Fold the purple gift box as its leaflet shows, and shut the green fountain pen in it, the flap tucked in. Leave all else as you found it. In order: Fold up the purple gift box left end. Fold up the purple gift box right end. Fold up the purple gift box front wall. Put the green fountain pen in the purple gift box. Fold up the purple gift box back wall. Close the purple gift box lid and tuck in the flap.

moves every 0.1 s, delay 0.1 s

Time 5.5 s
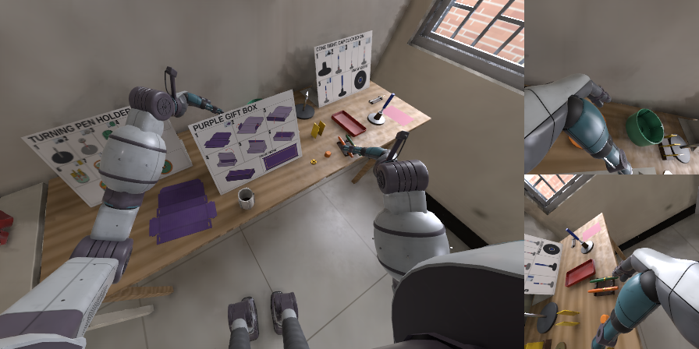C558 R596630359463552577591536520119t521486652i530630654m506630655e602649211 L452616402575556534557470423119t521513652i530370654m506370654e397631264

hold
L496488499
L490470496
L486454494
L485452493
L485452494
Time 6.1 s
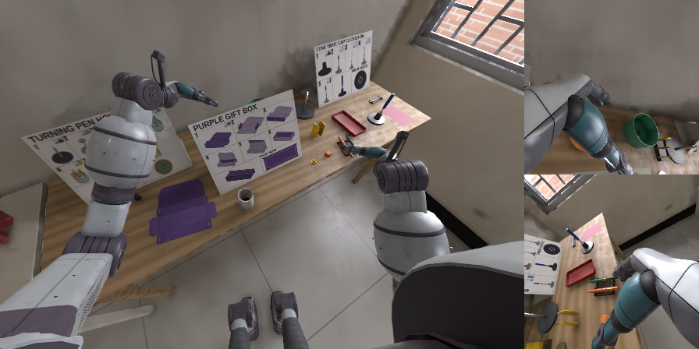C558 R596630359463552577591536520119t521486652i530630654m506630655e602649211 L447601400575556534557470423119t521514652i530370654m506370654e393626267

L485453494
L489464496
L494482498
hold
hold
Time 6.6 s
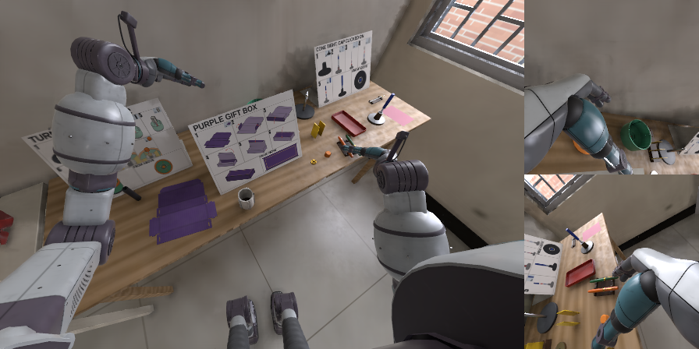C558 R596630359463552577591536520119t521486652i530630654m506630655e602649211 L442587398575556534557470423119t521514652i530370654m506370654e389620272

hold
B497501501
B488505504
B476509508
B464514513
B453517517
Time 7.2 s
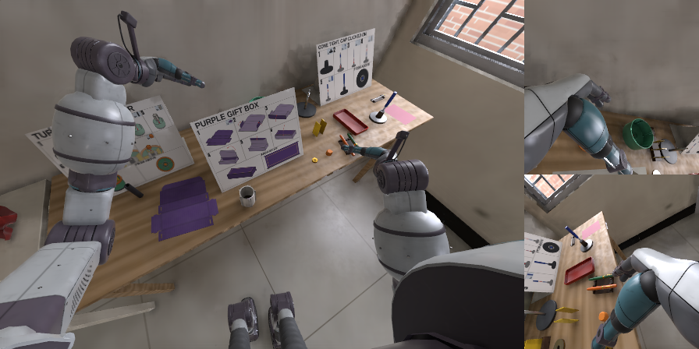C558 R596630358463552577591536519119t521486652i530630654m506630655e601648208 L442587398575557533557470423119t521514652i530370654m506370654e388619267

B445520519
B439522521
B436523522
B436523522
B439522521
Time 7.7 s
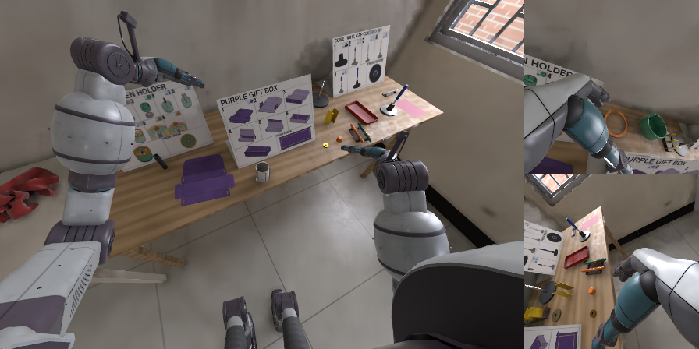C558 R596630359463552577591536520119t521486652i530630654m506630655e602649211 L442587398575556534557470423119t521514652i530370654m506370654e389620271

B443521520
B450518518
B460515514
B471511510
B483507506
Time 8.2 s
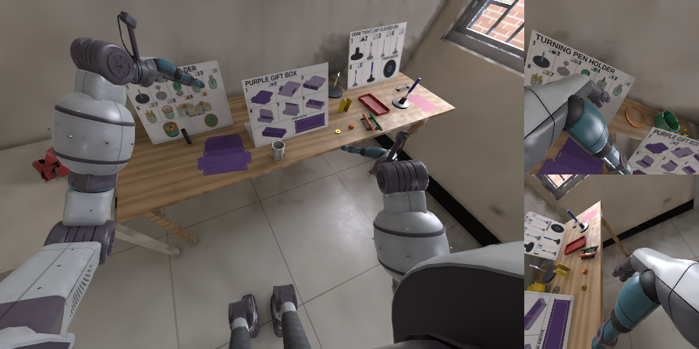C558 R596629359463552577591536520119t521486652i530630654m506630655e602649212 L442586399576556534557470423119t521514652i530370654m506370654e390620273

hold
hold
hold
hold
hold
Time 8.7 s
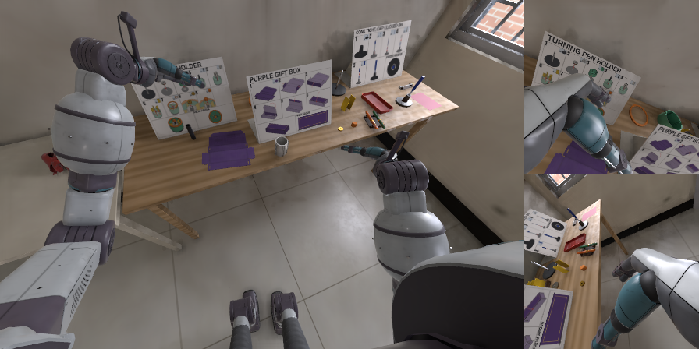C558 R596630358463552577591536519119t521486652i530630654m506630655e601649210 L442587398575556534557470423119t521514652i530370654m506370654e389620271

hold
hold
hold
hold
Li499500500m500504500
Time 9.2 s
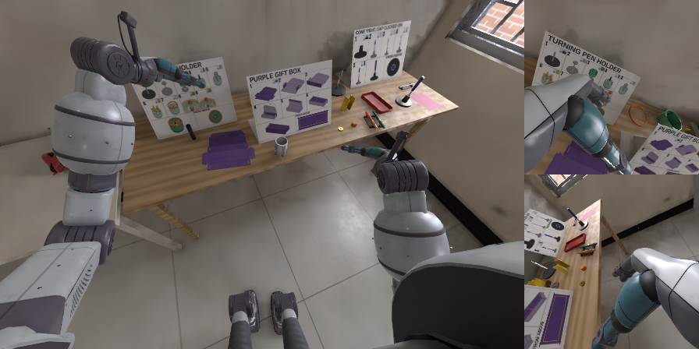C558 R596630359463552577591536520119t521486652i530630654m506630655e602649211 L442587398575556534557470423119t521514652i530370654m506370654e389620272

Li497500500m500529496
Li494500499m501562475
Li493500499m502562452
Lm502539449
Lm502515470
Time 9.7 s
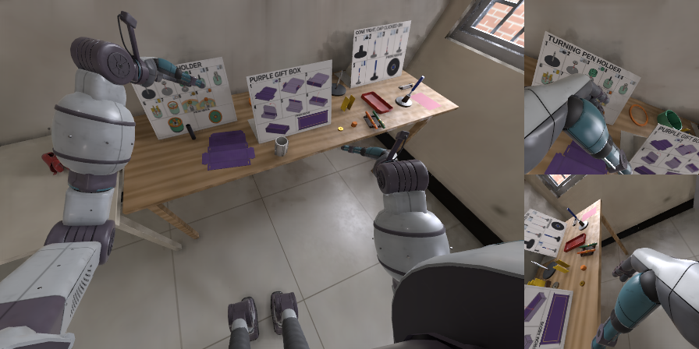C558 R596630359463552577591536520119t521486652i530630654m506630655e602649211 L442587398575556534557470423092t521514652i524371653m507431628e389620272

Lm501504489
Lm500502493
hold
hold
hold
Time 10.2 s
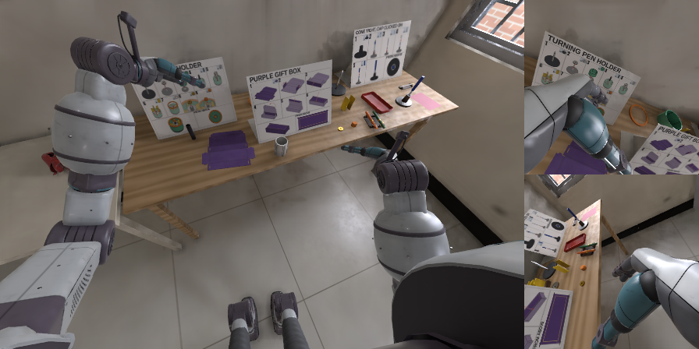C558 R596630359463552577591536520119t521486652i530630654m506630655e602649211 L442587398575556534557470423085t521514652i522371653m508446593e389620272

hold
Rm500499500
Ri498500500m500485501
Ri495500500m500447484
Ri493500499m502431455
Ri494500499m503448446
Rm502479462
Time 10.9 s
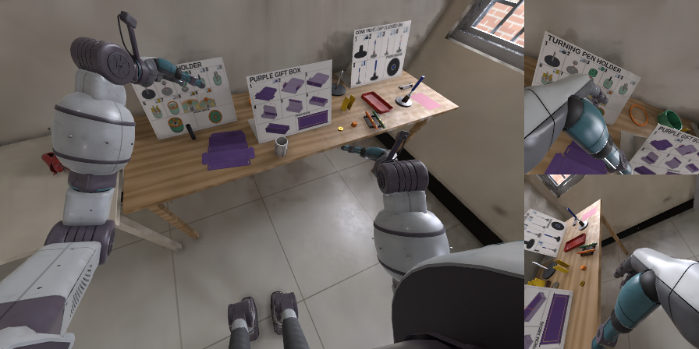C558 R596630359463552577591536520090t521486652i524629653m507565623e602649211 L442587398575556534557470423085t521514652i522371653m508446593e389620272

hold
Rm500498492
Rm500500494
hold
hold
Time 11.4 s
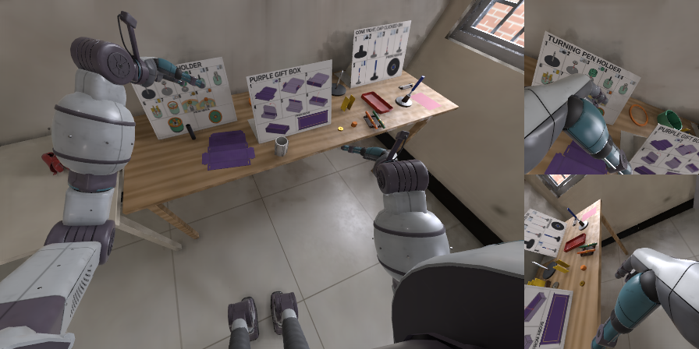C558 R596630359463552577591536520085t521486652i522629653m508555593e602649211 L442587398575556534557470423085t521514652i522371653m508446593e389620272

hold
R479497500499493500500t500502500i500491502 L498500499501505504500t500498500i500509502
R458494501499487499500t500505501i500488502e508498507 L496501497502510508500t500495501i500512502
R446492502499483498500t500507501i500486501e510497513 L494501497502513510500t500492501i500513501
R446492503499483498500t500509501i500489500e511498517 L495503497502514510500t500491501i500511500
R446492506499482498500t500510500i500490500e511498522 L496504497503514510500t500490500i500510500
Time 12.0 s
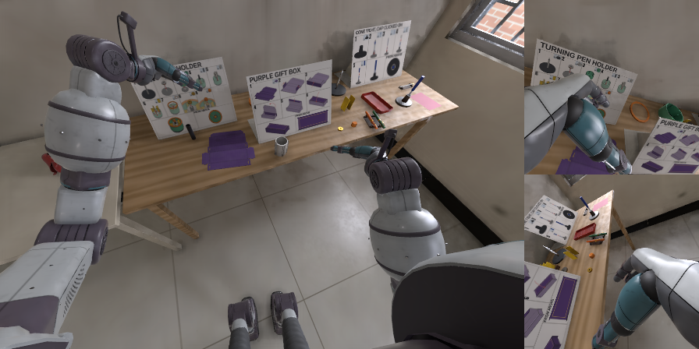C558 R579628359451554569587535535072t522493653i522615654m508555593e605648216 L441587397573564525548478415071t522507653i522385654m508446593e384615272

R447494508499482498500t500511500i500490498e511498527 L497506497503513510500t500490500i500510499
R447494509499481497500t500511500i500489493e510497531 L496506497503513509500t500489500i500511493
R446495509500481496500t500510500i501490487e508498534 L495508497503513509500t500490500i501511487
R446494511500481496500t500510497i502491484e507497537 L496509496503513509500t500490497i502509484
R446496511500480496500t501510490i501497492e505497539 L496511496503513509500t501490490i501503492
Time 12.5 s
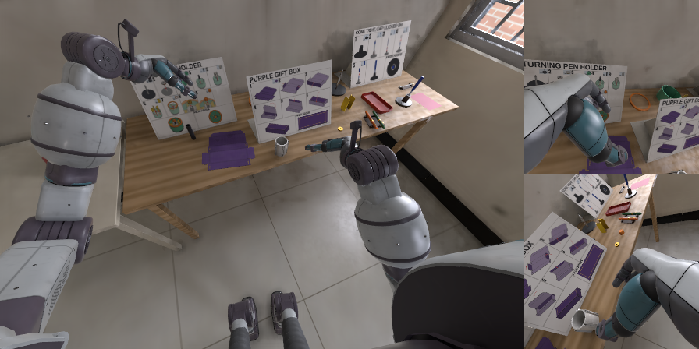C558 R551625362436558551574530559046t522509653i523596644m508555593e608647232 L438591395565575512530489405045t522491653i523404644m508446593e379611271

R447497513501480495500t502511483i501498494e503495541 L496510497503514509500t502489483i501502494
R448500513501480494500t502511489i500498500e500495542 L497514497503514509500t502489489i500502500
R450500514502481493500t500511501i502490495m500500497e498494543 L497514497504514509500t500489502i502510495m500500497
R451502514502481492500t499498502i500500499m501500500 L497515497504513509500t499502501i500500498m501500500
R452504513502481492500t500499495i500501499m500500501 L497517496504513509500t500501494i500499498m500500501
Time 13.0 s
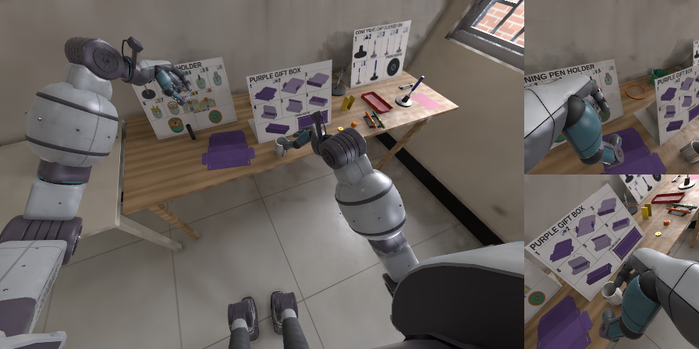C558 R524625367430565529554522581024t524527642i525587635m508555591e607645253 L436598392553585502507498400024t524473642i525412635m508446591e375608270

R453505514502481492500t501497492i499505501 L498518496504513508500t501503491i499495501
R455508514502482492500 L497520497504514508500
R456510514503483491500t500499497 L497521497504514508500
R458512514503483490500e489490538 L497523497504514508500t500500499
R460513514503483490500t500500499e489488538 L498524496504513508500
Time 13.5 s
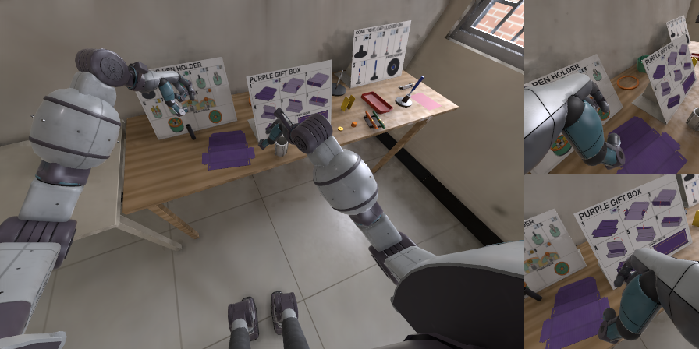C558 R503629373434574511531513594029t524524634i524592635m508555593e602642269 L435607391541591497485504401029t524476634i524408635m508446593e374607269

R462514514503483489500 L498525497504513508500
R463516513503483489500 L499526497505514508500
R465517513504484489500 L499528497505514508500
R467518513504484488500 L499531496505514508500
R470518512504485488500 L499533497505514508500
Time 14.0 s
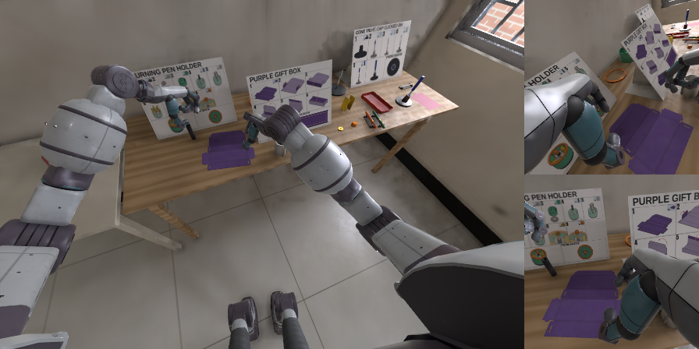C558 R483638379450587497501504600029t524524633i524592635m508555593e593635290 L433622389524597496458507410029t524476633i524408635m508446593e374609266

R473517512504485487500 L499534497505513508500
R475518511504486487500 L500536497505513507500
R478517511504486486500 L499537497506514507500
R482518509504487486500 L499540498506514507500
R485515508503488487500 L500539498506512507500
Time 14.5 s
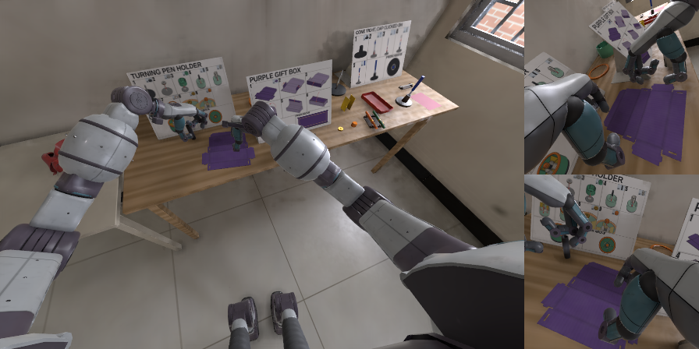C558 R472647384471596493478501598029t524524633i524592635m508555593e585630301 L432639388512599501438508422029t524476633i524408635m508446593e374611264

R491510505502492492500 L501525499504508505500
hold
L500499500
R501499499500500500500
R500500499
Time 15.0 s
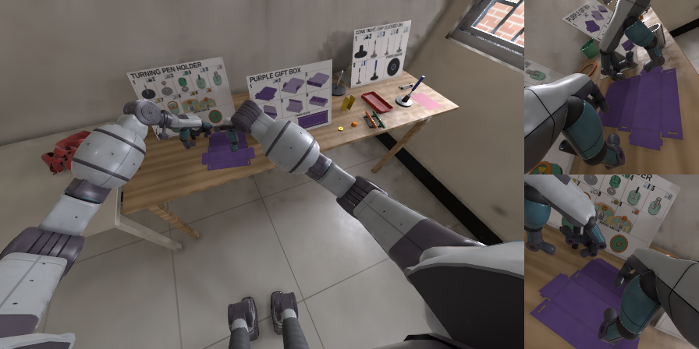C558 R468651386484598493467501594029t524524633i524592635m508555593e581627306 L432649387505600505428507431029t524476633i524408635m508446593e376613263

hold
hold
hold
R503512501e504501497 L500509499
R505524501e507504493 L501518498
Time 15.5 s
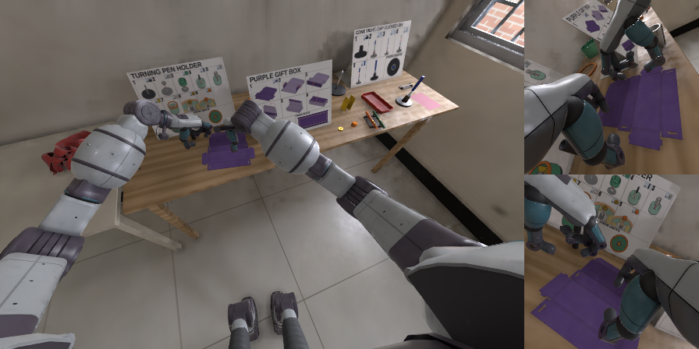C558 R468651386484599493467501594029t524524633i524592635m508555593e581627306 L432650387505600505428507431029t524476633i524408635m508446593e376614263

R507533501e507507490 L501524498
R506530501e506508489 L501522499
R506529501501500501500e505507489 L500522499500499500500
R505526500 L501523498
R504520500 L501523497
